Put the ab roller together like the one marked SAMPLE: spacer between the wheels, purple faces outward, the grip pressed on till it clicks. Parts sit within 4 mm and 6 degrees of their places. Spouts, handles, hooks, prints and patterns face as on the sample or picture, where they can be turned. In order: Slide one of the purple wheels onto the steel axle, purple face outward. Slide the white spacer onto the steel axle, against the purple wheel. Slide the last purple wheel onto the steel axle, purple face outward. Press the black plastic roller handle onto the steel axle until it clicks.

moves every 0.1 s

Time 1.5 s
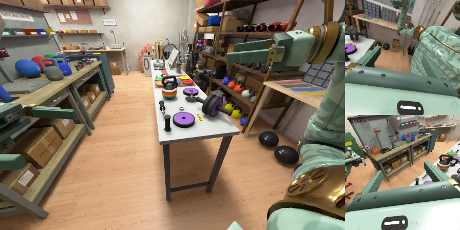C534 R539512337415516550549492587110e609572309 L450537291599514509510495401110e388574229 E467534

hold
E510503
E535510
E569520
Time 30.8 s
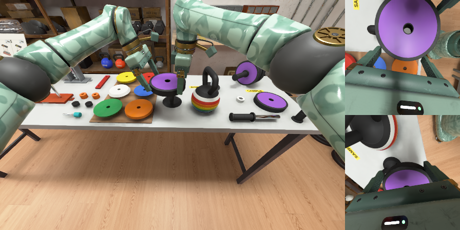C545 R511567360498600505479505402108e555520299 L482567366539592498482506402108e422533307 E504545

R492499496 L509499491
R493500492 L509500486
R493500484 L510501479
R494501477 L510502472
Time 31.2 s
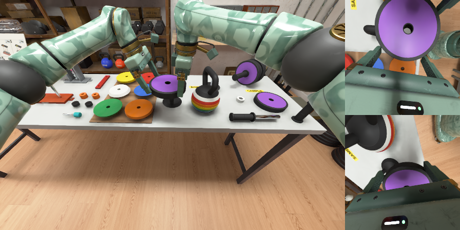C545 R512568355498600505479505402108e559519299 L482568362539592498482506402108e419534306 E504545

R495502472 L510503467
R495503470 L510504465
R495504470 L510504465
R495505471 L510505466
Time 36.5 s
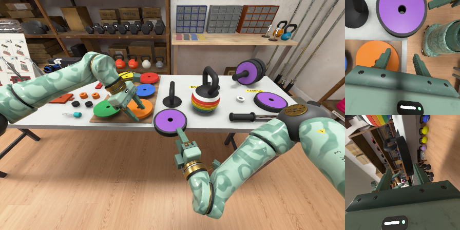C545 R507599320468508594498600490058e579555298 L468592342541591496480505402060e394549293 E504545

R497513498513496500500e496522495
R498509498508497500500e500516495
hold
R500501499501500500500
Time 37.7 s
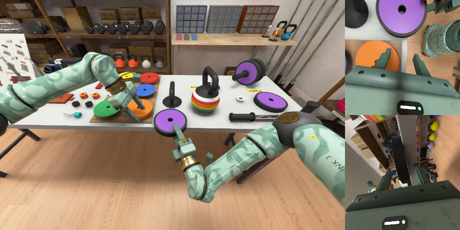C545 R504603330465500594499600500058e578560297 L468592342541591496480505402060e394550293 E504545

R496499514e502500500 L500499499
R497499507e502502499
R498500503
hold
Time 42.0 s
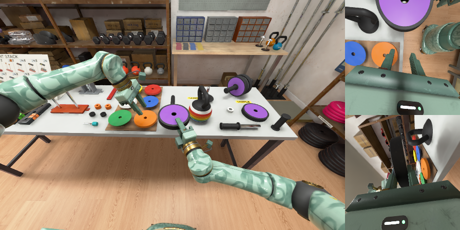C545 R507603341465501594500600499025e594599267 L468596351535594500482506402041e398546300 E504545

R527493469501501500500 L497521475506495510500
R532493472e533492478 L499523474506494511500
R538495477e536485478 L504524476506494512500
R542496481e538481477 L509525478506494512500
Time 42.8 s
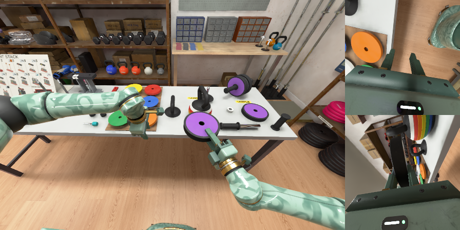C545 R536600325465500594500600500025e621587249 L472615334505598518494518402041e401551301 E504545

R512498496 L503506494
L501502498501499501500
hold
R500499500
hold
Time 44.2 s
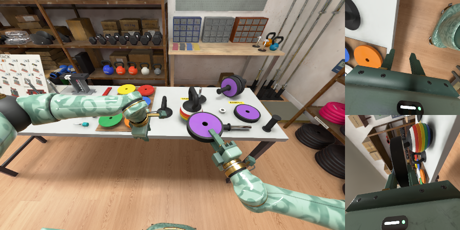C545 R539600324466500594500600500025e624585247 L473616333504598519495519402041e403551302 E504545

B510445502
B511441502
B512437503
B512435503
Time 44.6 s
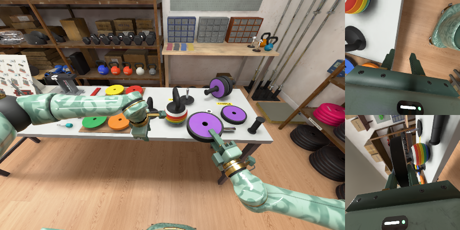C545 R538600324466500594500600500025e623585247 L473616333504598519495519402041e403551302 E504545

B512433502
B513432502
B513432503
B513434503
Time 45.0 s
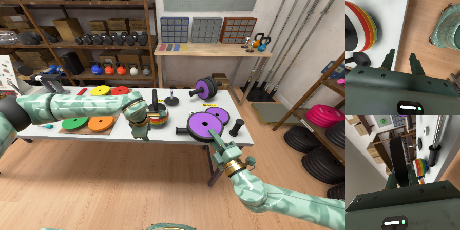C545 R538600324466500594500600500025e623585247 L473616333503598519495519402041e402551302 E504545

B512436502
R499499499 B511439502
B510443502
B510448502
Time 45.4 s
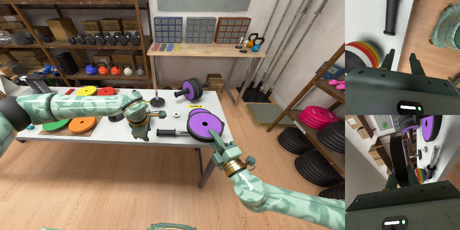C545 R538600324466500594500600500025e623585247 L473616333503598519495519402041e402551302 E504545

B509454502
B507461502
B506468501
B505475501
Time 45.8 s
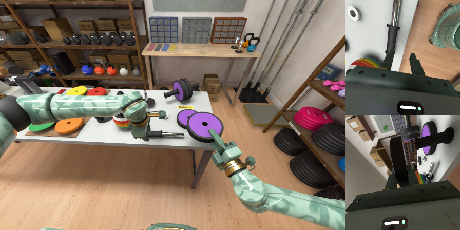C545 R538600324466500594500600500025e623585247 L473616333503598519495519402041e402551302 E504545

B503483501
B501491500
hold
hold
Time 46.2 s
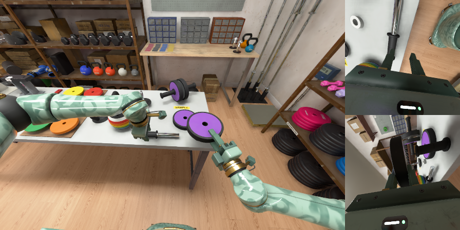C545 R538600324466500594500600500025e623585247 L473616333503598519495519402041e402551302 E504545

hold
hold
hold
hold
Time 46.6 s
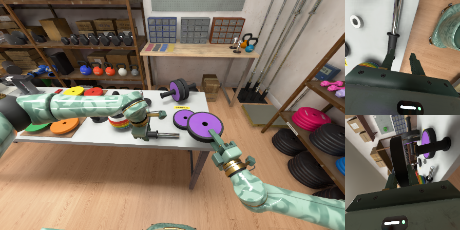C545 R538600324466500594500600500025e623585247 L473616333503598519495519402041e402551302 E504545

L499500500
L499502503
L497505508
L495510515
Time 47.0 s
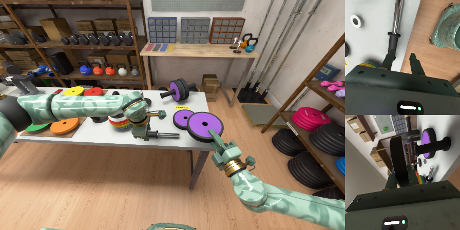C545 R538600324466500594500600500025e623585247 L473617335503598519495519402041e402551302 E504545

L493514520
L493517520
L494519518
L497522513
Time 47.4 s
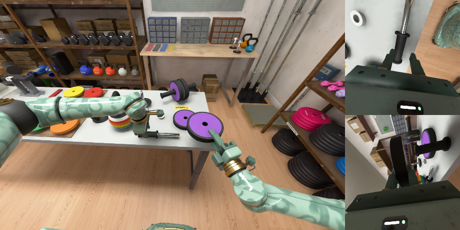C545 R538600324466500594500600500025e623585247 L470624343503598519495519402041e404555302 E504545

L499523508
L501522505
L501518504
L501513502
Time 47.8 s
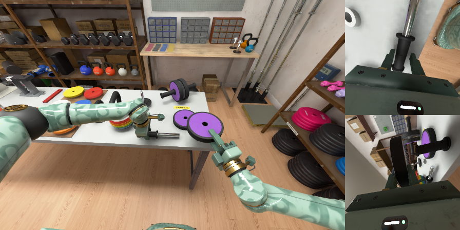C545 R538600324466500594500600500025e623585247 L470633345503598519495519402041e406560302 E504545

L500509501
hold
hold
L500499500
hold
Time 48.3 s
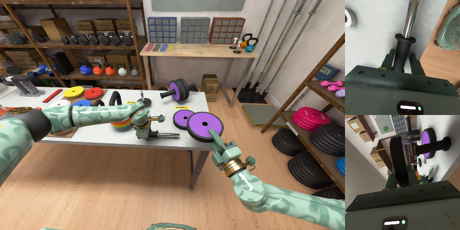C545 R538600324466500594500600500025e623585247 L470636346503598519495519402041e407561302 E504545

L500499500500500500460
hold
hold
hold
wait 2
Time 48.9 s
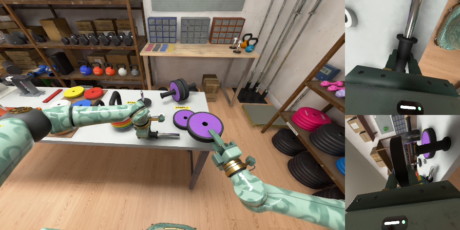C545 R538600324466500594500600500025e623585247 L470636346503598519495519402029e407561302 E504545

R499497500501500498500 L500493500500499499500
R499495501503499495500 L501487499501499497500
R498492502505498490500 L501481498502499494500
R498489502506498486500 L502481497503500490500
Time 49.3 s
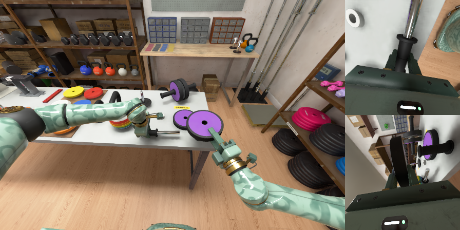C545 R538598325464499593510599505025e624584248 L470630346509597521497522402029e404560301 E504545

R497487502507497483500 L503485496503501486500
R496487503507497483500 L504492494502502485500
R497486504508497483500 L505495493503503484500
R497486504508497482500 L505496493503504483500
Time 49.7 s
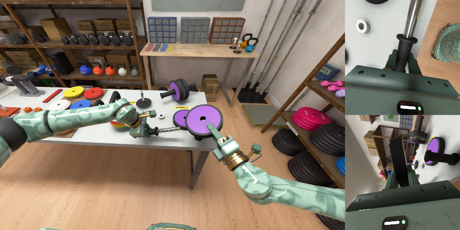C545 R537592326460499592534593516025e625579251 L472627343531592524499526403029e395562294 E504545

R497486503508497482500 L504495493503504483500
R496487503508498483500 L504495493503503483500
R496488503508498483500e502488511 L504495493503503483500
R495489503509497483500 L504495493503504483500
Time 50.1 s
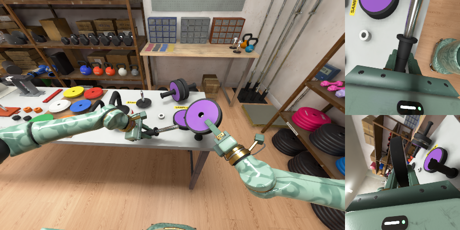C545 R535587328457500590556578527025e626575255 L474625341553581526501530404029e388566286 E504545

R494491503509497483500 L504495493503504484500
R493493503510497484500 L503495493503503484500
R493493502510497484500 L502495494503501484500
R493493502510497484500 L500495497503498485500
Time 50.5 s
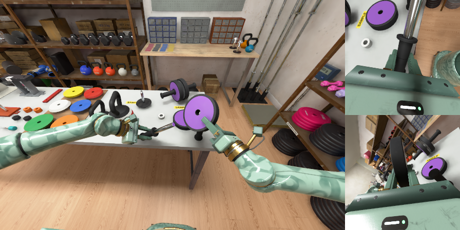C545 R532585329452498588571558540025e626571259 L475623338571565527506533406029e383569278 E504545

R493492502510497484500 L498495499503494487500
R493493503510497484500 L496496502503490488500
R493493503509498484500 L496497503502488489500
R493493503509498483500 L495498504502487489500
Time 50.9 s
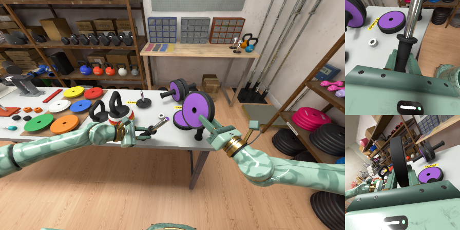C545 R529582331449498586580534549025e626569262 L474622339575552540525534409029e380572272 E504545

R493493502510497483500 L494497504502487489500
R493493502510497484500 L494496504502487489500
R493493502510497484500e498487511 L494496503502487489500
R492493502510497484500 L494497503503487489500
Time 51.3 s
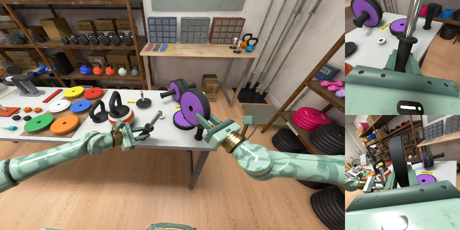C545 R526579332444499583583507556025e625564266 L471621341574539555546531417029e379578264 E504545

R491494502511497484500 L494497504503486489500
R490496501512498485500 L493497504502486489500
R490496501512498485500 L492497504502486489500
R490496501512497485500 L492497504502487490500
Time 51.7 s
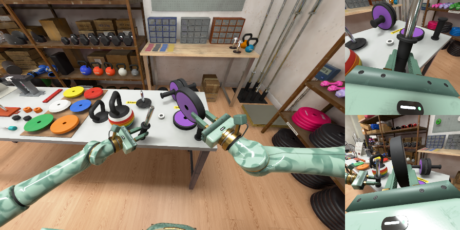C545 R522578332441499581579479557025e623561271 L468620343567526570566524429029e385593251 E504545

R490496501512497486500 L491498504502487490500
R489496501512497486500 L492498504502486489500
R489496501513497485500 L492498503503486489500e538532467
R490497501512497485500 L492498503503486489500e541528469
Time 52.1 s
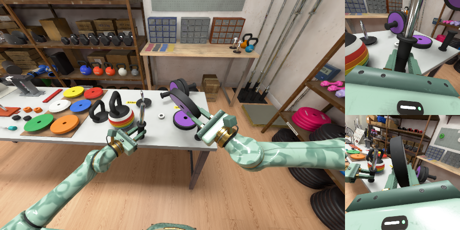C545 R518577333437498578569452554025e621558275 L465619344555514582581515443029e397605238 E504545

R490496500512498486500 L492499503502487489500e540523474
R489496500512498486500 L493501503502488490500e537519479
R489497501512497485500 L495506502503490491500e527512486
R489497501512497485500 L496510501503492491500e515506493
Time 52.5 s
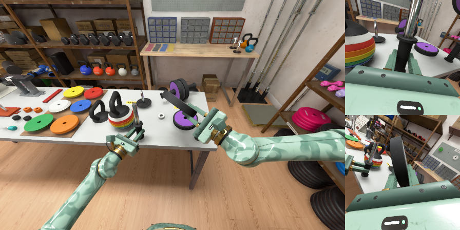C545 R514576334434498575554430547025e618554279 L462621345542504591590504458029e411613229 E504545

R489497501513497485500 L498510500503495493500e505502499
R489497500513497486500 L500508500502498496500
R489497501513497486500 L500504500
R488497501512498486500
